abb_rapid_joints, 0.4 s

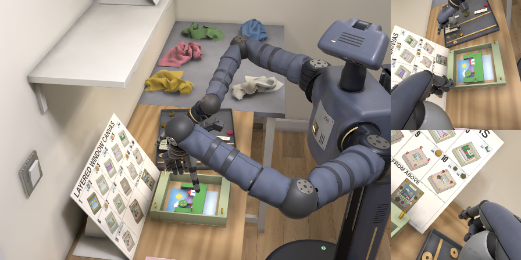R joints 94 54 -111 115 33 -63 89, 585 -232 108, 21 -2 -98, 97 -12 21, 71, tips 15 -11 123, 15 105 124, 6 44 74, -10 40 66, -21 39 60. L joints 101 36 -78 71 113 -96 -35, 561 187 311, -17 20 -97, -19 95 23, 96, tips 15 12 123, 21 -106 124, 4 -106 125, -13 -107 122, -28 -104 102. Torso joints 658. Base. Camera 653 1139 1165, -9 -81 -59, -99 13 -2
T_ROB_R: MoveAbsJ [94.2,53.7,-110.6,114.6,33.1,-62.8,89.2], vmax, fine, tool0;
T_ROB_R: g_MoveTo 70.9;
T_ROB_R: Set_thumb [15.4,-11.2,123.4];
T_ROB_R: Set_index [15.0,105.4,123.8];
T_ROB_R: Set_middle [6.1,43.9,74.1];
T_ROB_R: Set_ring [-10.1,39.9,66.3];
T_ROB_R: Set_little [-21.5,38.6,59.7];
T_ROB_L: MoveAbsJ [101.0,36.5,-78.4,71.0,113.2,-95.6,-35.1], vmax, fine, tool0;
T_ROB_L: g_MoveTo 96.0;
T_ROB_L: Set_thumb [15.0,12.0,123.1];
T_ROB_L: Set_index [21.1,-105.7,124.2];
T_ROB_L: Set_middle [4.0,-106.2,125.3];
T_ROB_L: Set_ring [-12.6,-106.9,121.5];
T_ROB_L: Set_little [-28.2,-104.4,102.2];
Set_torso [658.5];
Set_base [0.0,0.0,0.0];

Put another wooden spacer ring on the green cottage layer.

T_ROB_R: MoveAbsJ [93.6,52.9,-110.7,112.8,35.0,-61.9,88.0], vmax, fine, tool0;
T_ROB_R: g_MoveTo 49.4;
T_ROB_R: Set_thumb [15.4,4.2,122.6];
T_ROB_R: Set_index [15.0,89.6,122.6];
T_ROB_R: Set_middle [6.1,43.9,74.0];
T_ROB_R: Set_ring [-10.0,39.7,67.0];
T_ROB_R: Set_little [-21.7,38.8,59.3];
T_ROB_L: MoveAbsJ [101.0,36.4,-78.4,70.9,113.1,-95.6,-35.2], vmax, fine, tool0;
